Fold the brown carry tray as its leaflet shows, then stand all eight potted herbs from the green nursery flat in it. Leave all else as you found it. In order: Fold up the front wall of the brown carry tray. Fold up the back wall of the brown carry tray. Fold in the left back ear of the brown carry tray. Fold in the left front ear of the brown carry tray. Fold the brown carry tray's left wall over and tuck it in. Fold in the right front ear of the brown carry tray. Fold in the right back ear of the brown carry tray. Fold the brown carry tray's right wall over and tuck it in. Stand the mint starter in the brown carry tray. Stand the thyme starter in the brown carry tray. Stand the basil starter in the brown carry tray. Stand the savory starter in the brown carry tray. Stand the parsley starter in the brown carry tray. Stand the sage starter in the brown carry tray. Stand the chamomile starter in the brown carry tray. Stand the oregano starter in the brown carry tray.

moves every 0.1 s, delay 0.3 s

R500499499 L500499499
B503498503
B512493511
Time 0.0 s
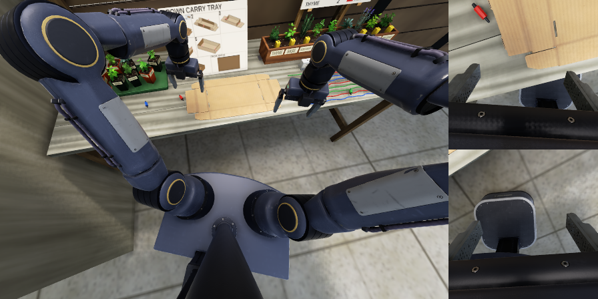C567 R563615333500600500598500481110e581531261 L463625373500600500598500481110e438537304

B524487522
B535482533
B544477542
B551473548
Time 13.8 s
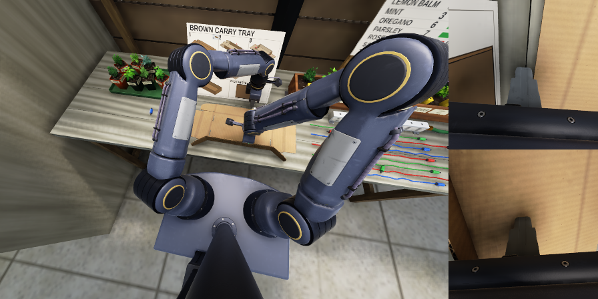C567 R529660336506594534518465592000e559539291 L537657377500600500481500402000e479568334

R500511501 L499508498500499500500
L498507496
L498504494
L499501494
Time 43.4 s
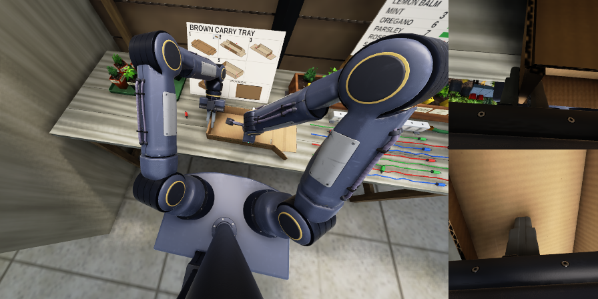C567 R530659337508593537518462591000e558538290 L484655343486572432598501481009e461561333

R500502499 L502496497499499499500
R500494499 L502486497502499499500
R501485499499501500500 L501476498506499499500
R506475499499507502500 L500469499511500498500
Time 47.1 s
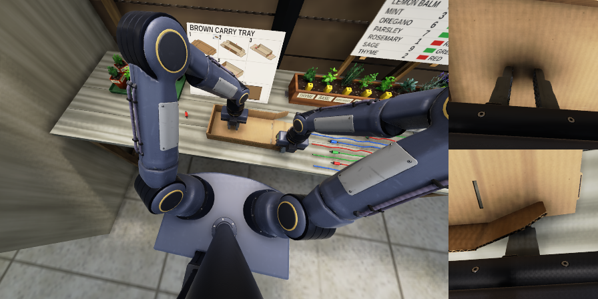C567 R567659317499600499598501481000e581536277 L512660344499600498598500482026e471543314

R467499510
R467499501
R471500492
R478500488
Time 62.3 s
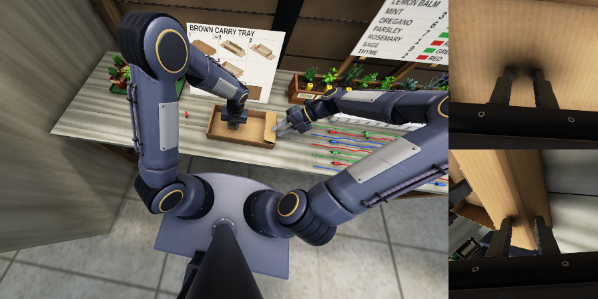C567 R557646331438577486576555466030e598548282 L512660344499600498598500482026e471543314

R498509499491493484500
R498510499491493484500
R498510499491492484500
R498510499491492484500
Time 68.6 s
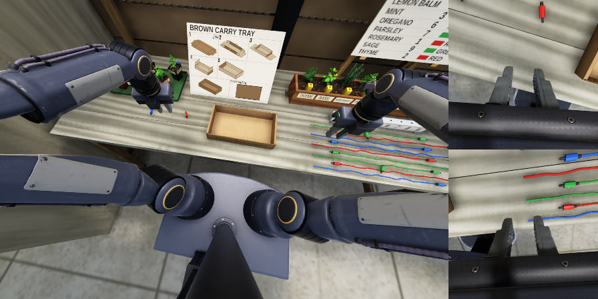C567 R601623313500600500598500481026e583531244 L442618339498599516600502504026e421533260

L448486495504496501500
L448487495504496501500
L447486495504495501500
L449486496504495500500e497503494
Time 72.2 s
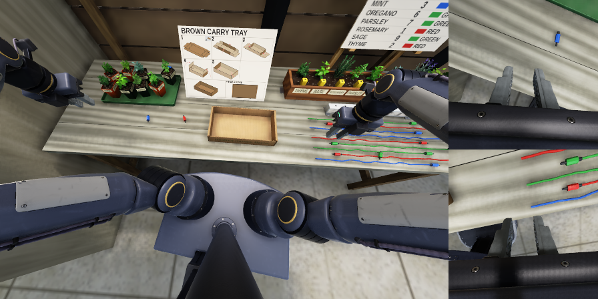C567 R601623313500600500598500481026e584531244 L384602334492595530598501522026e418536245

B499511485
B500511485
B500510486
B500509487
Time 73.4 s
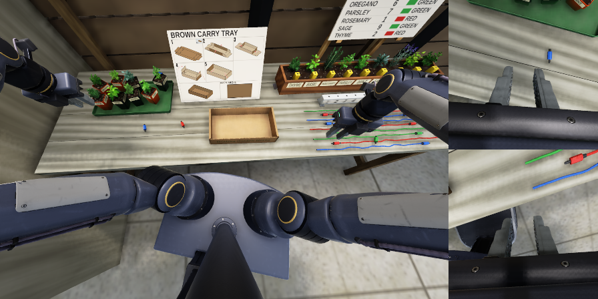C567 R601623312500600500598500481026e584531244 L384603334492595530598501522026e419536244

B500502497
hold
hold
hold
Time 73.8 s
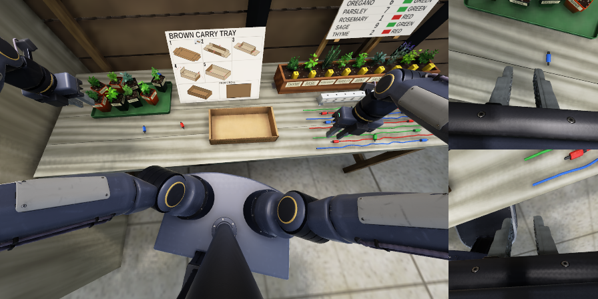C567 R601623312500600500598500481026e584531244 L384602334492595530598501522026e418536245

hold
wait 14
L500500516501504500500
L500501534502508500500
L500501542502509500500
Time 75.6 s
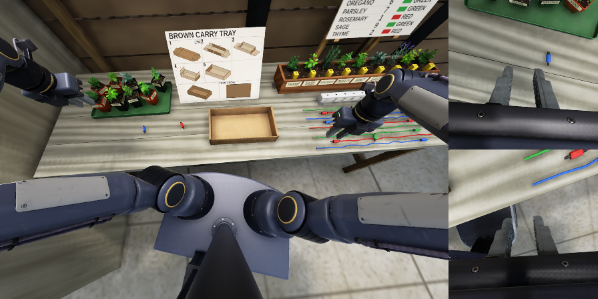C567 R601623312500600500598500481026e584531244 L384602334492595530598501522026e418536245

L500500538502508500500
L500499523502505500500
L499499509
hold
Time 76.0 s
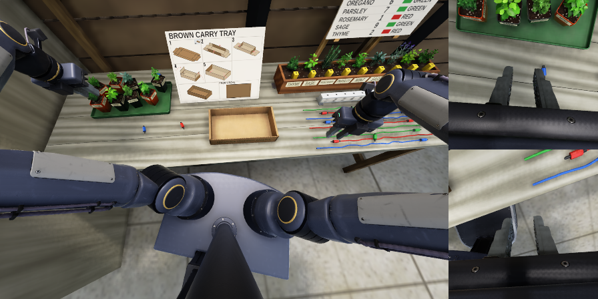C567 R601623312500600500598500481026e584531244 L384603348496594533599500511026e421533258

hold
hold
hold
L509510508500506500535
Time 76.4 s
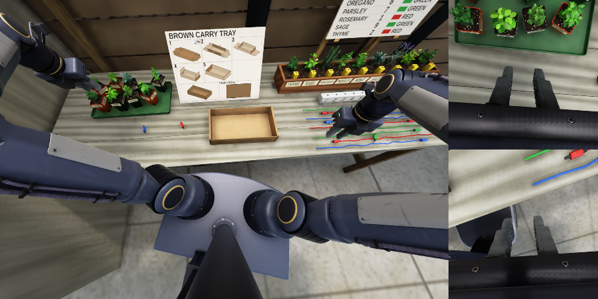C567 R601623312500600500598500481026e584531244 L384603352497594534600500508026e424531266

L517520517500513500500
L521524522500515500500
L520524522500515500500
L520525521500515500500
L520524521501515500500
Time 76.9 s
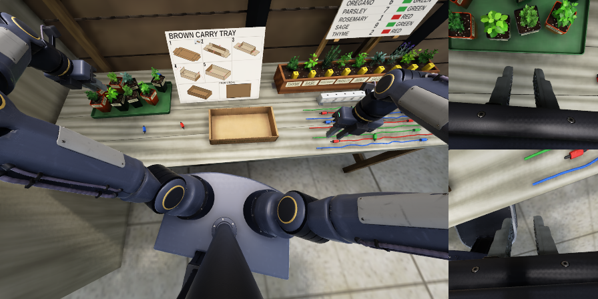C567 R601623312500600500598500481026e583531244 L389609357501594534600500497038e430530276

L520524521501515500500
L518522519500514500500
L512514512500509500500
hold
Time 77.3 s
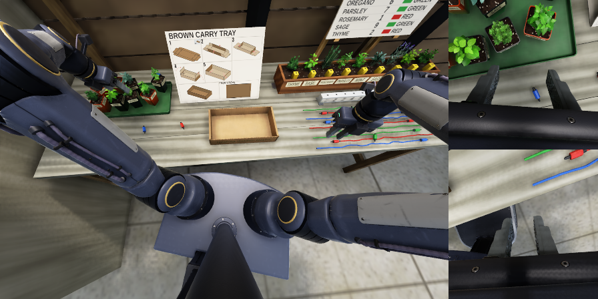C567 R601623312500600500598500481026e583531244 L397619367509594533597500475061e434532291

hold
hold
hold
hold
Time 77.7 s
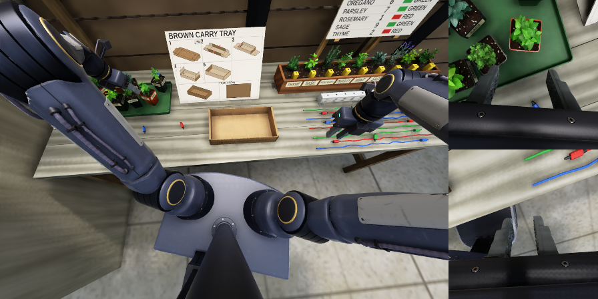C567 R601623312500600500598500481026e583531244 L401624371512594532593500464061e435534295

hold
L500498499
hold
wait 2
L506511513500500500510
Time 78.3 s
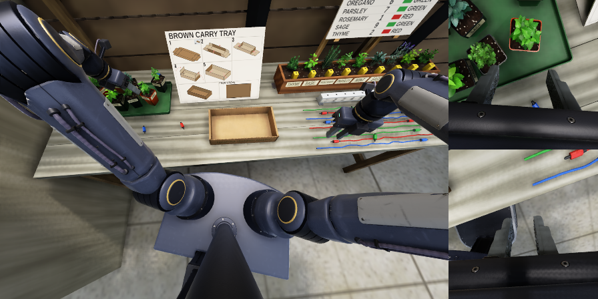C567 R601623312500600500598500481026e583531244 L401624371512594532594500465061e435534295

L511523526
L511530529500499500500
L509529525e507517532
L507526517
L505523511
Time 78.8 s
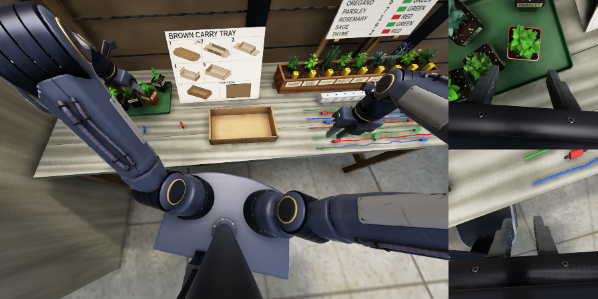C567 R601623312500600500598500481026e583531244 L404629376512594532593500465062e436536302

L503519506
L501514504
L501506502
L500501500
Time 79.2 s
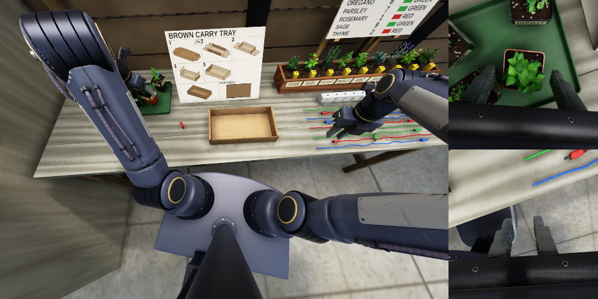C567 R601623312500600500598500481026e583531244 L407640385512594532594500465071e438542313

hold
hold
L500499499500500500460
L500499499500500500460
L500499499500500500460
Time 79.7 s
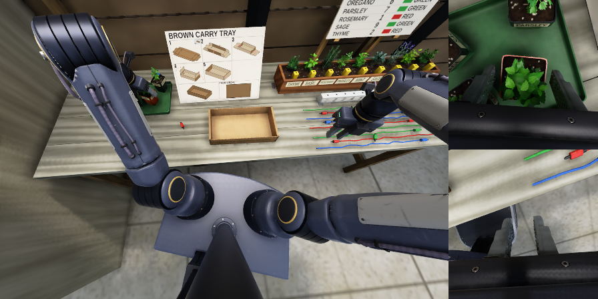C567 R601623312500600500598500481026e583531244 L407644386512594532594500465071e438544315

L500499499500500500460
L500500499500500500460
L500499500500500500490
L500499500500500500490
L500500499500500500490
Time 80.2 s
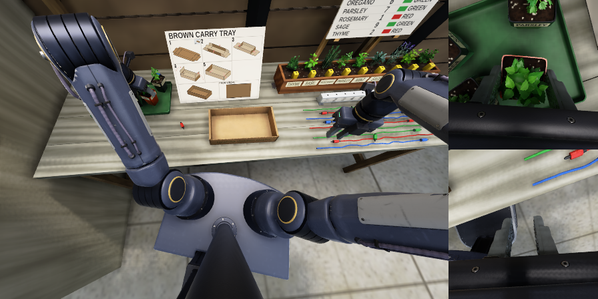C567 R601623312500600500598500481026e583531244 L407644386512594532594500465054e438544315

hold
hold
L500498499
L500493499
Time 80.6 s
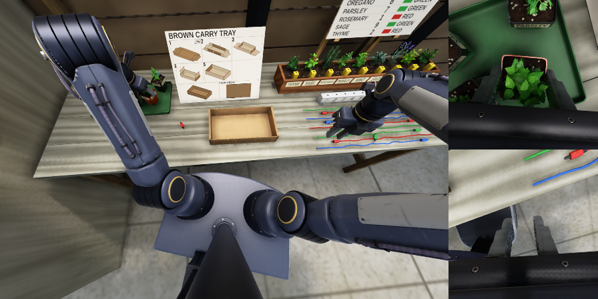C567 R601623312500600500598500481026e583531244 L407644386512594532594500465054e438544315

L500484499
L500467499
L500453500
L501447499e507486481
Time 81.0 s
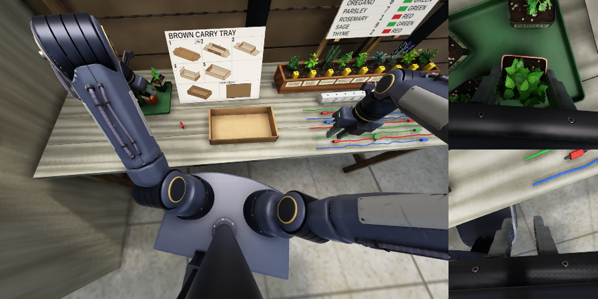C567 R601623312500600499598500481026e583531244 L407643386512594532594500465054e438544315

L504449498e507487481
L517457494500499500500e509485477
L531467489500497500500
L542481485500497500500
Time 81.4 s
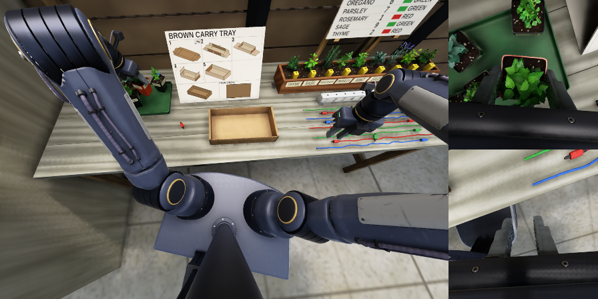C567 R601623312500600500598500481026e583531244 L407624386512594532594500465054e440539308

L547493483500497500500
L549500483500496500500
L550500483500496500500
L549499483500496499500e508493477
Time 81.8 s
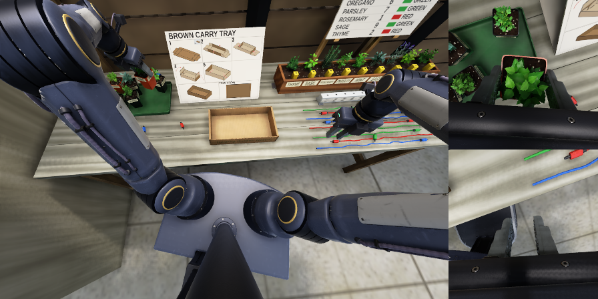C567 R601623312500600499598500481026e583531244 L421613381510594533595500469054e443532296

L550499482500496499500
L549500482500496500500
L549500483500496500500
L549500483500496500500
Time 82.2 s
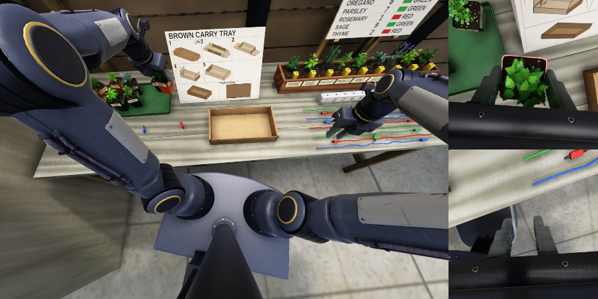C567 R601623312500600499598500481026e583531244 L442613374509594533597500475054e446528284

L549499483500496500500e524497488
L548499483500496500500e528498488
L548500482500496499500e528500488
L549500482500497499500
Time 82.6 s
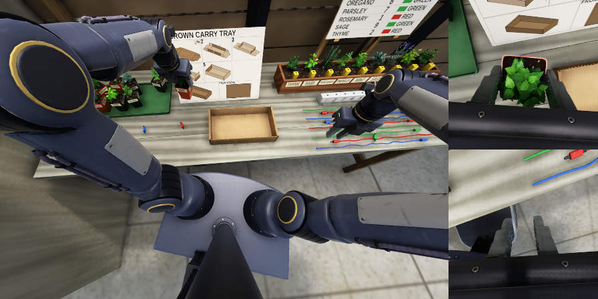C567 R601623312500600499598500481026e583531244 L463613367506594534598501481054e451526277

L549500483500497500500
L549499483499496500500
L548499483500496500500
L548500482500496499500
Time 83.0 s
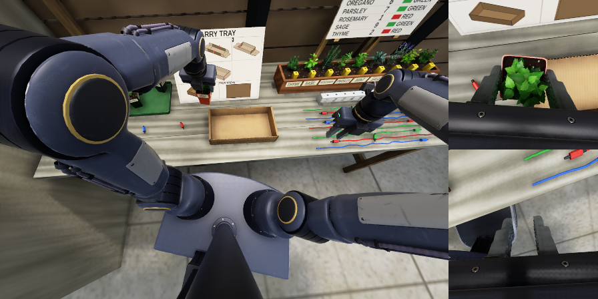C567 R601623312500600499598500481026e583531244 L484613360504594534599500487054e463526271

L549500482500496499500
L549500482500496500500e534511487
L549499483500497500500e534513486
L548499483500497499500
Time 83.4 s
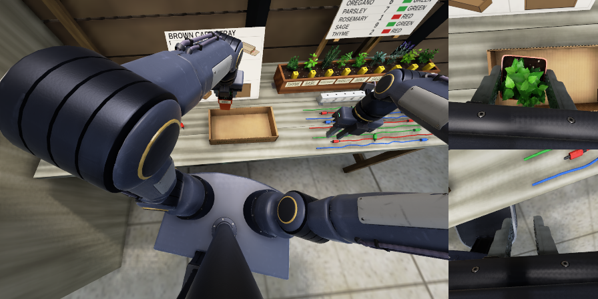C567 R601623312500600500598500481026e583531244 L508614352502594534600500494054e479529264

L547500483500496499500
L548500482500496500500
L546502483500496500500e522513498
L542512485500497499500e521513501
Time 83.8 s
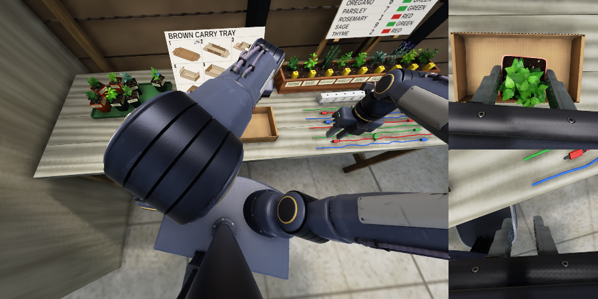C567 R601623312500600499598500481026e583531244 L529614345500594534600500500054e493535259

L533523489500497499500e523515501
L520528493
L508526496
L501515498
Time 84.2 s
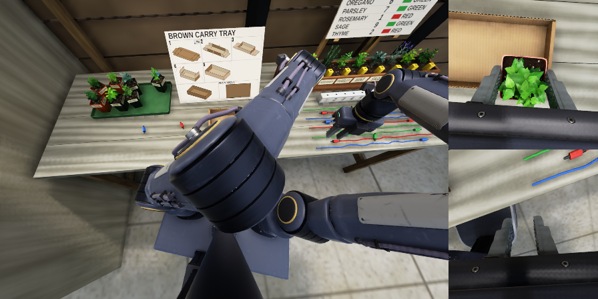C567 R601623312500600500598500481026e583531244 L545617339498594534600500504054e500539258

L499505499
hold
hold
hold
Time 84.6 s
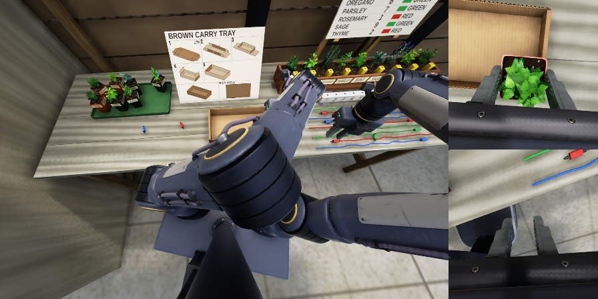C567 R601623312500600500598500481026e583531244 L549626338498594534600500505054e507544258

hold
L498499499
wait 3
L498516500
L498533500
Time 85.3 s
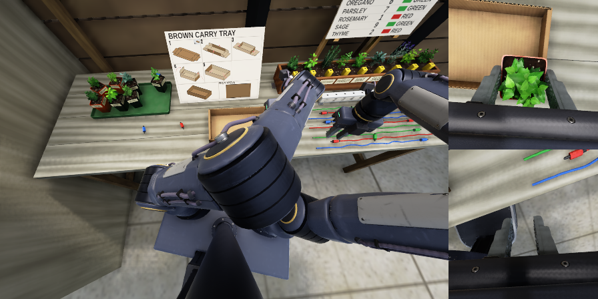C567 R601623312500600500598500481026e583531244 L549626338498594534600500505054e507544258

L498539499
L500534499
L499524499
L499515499
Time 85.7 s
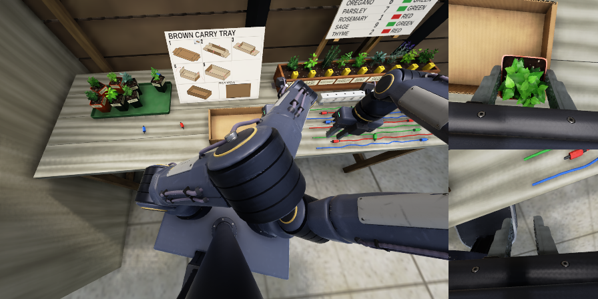C567 R601623312500600500598500481026e583531244 L549638338498594534600500505054e510547260

L499505499
hold
hold
L499501499500500500510
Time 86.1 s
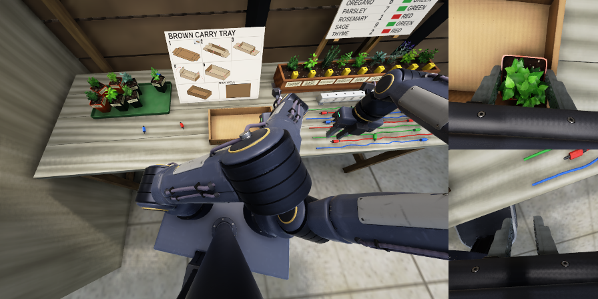C567 R601623312500600500598500481026e583531244 L549645338498594534600500505054e513549261

L499501499500500500507
hold
hold
hold
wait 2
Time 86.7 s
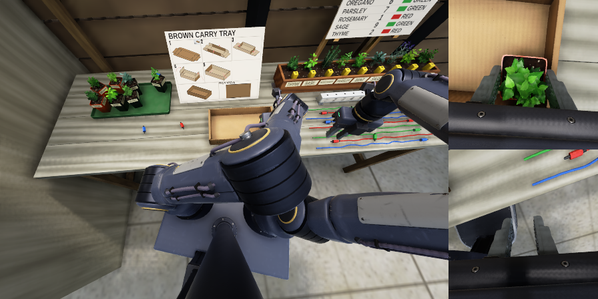C567 R601623312500600500598500481026e583531244 L549645338498594534600500505061e513549261

hold
L499496499
L499490499
L499479499
L499466499
L494458500e484487492
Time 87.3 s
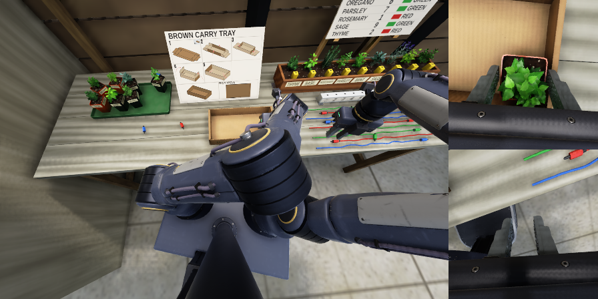C567 R601623312500600500598500481026e583531244 L549645338498594534600500505061e513549261

L485456501
L471466502
L457483504
L449496504
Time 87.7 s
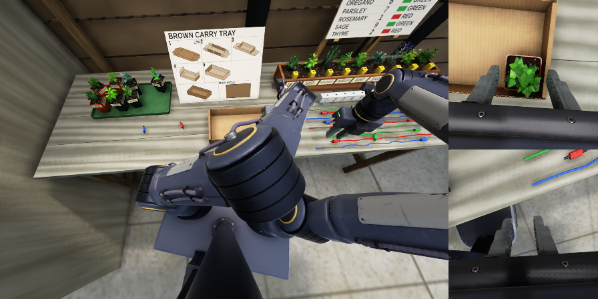C567 R601623312500600500598500481026e583531244 L548632338498594534600500505061e508545259

L445499504
L444500504
L445500504e472487500
L445500504
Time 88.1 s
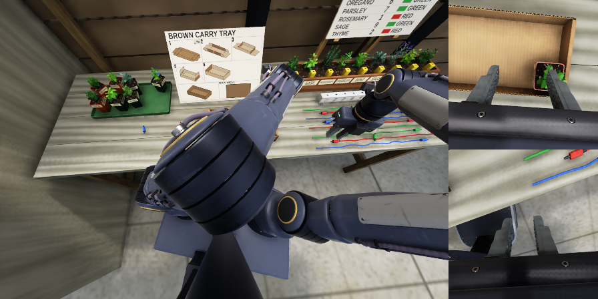C567 R601623312500600500598500481026e583531244 L529623340498594534600500505061e492535258

L445499504
L445499505
L446500505
L446500504
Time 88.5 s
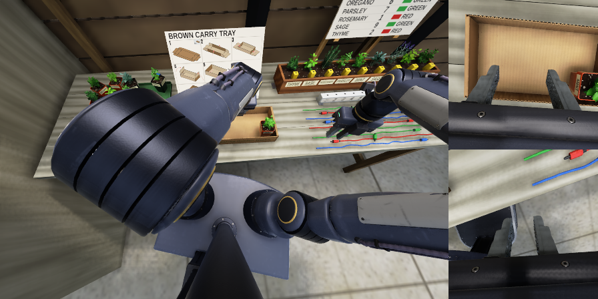C567 R601623312500600500598500481026e583531244 L509623342499594534600500505061e483530259

L446500504
L445500504500499501500
L446499504
L446499505
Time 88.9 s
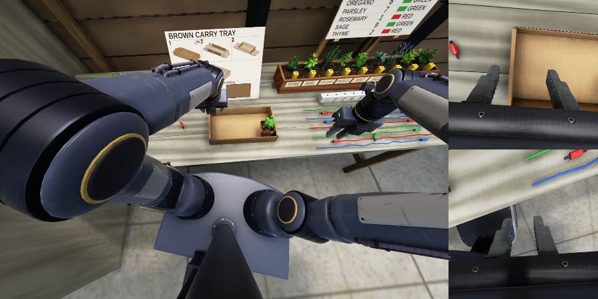C567 R601623312500600500598500481026e583531244 L486623344499594534600499505061e467526261

L446499505
L446499505
L446499504
L445499504
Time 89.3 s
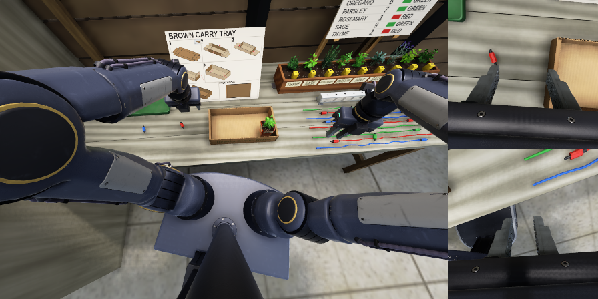C567 R601623312500600500598500481026e583531244 L463624346498594534600500505061e452525262

L445498505
L445498505501499500500
L444499504e490502510
L445499504e489502513
